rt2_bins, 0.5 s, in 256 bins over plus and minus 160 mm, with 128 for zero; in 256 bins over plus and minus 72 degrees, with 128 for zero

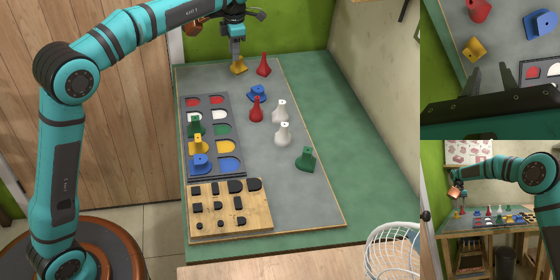R 664 479 108, 0 0 -100, 10 -99 0, 38. Base. Camera 520 -623 823, 3 70 -71, 100 -8 -4

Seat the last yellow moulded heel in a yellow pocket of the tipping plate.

0 140 156 113 128 127 161 168 128 128 128
